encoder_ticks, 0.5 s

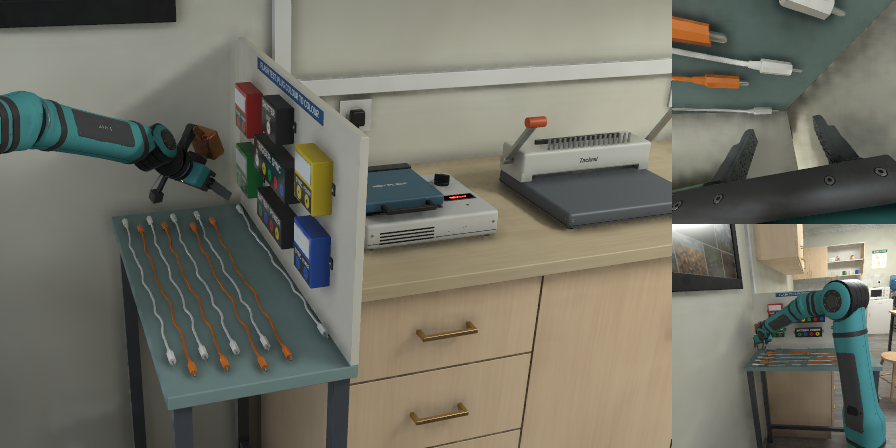R joints -14 5 108 -32 21 39, 838 155 59, 77 0 -64, 0 100 0, 70. Base. Camera -421 -1255 797, 71 58 -40, 65 -76 3
1885,2109,3272,1685,2282,2496,70,0,0,2048

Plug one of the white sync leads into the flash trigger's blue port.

1910,2145,3265,1686,2245,2484,70,0,0,2048
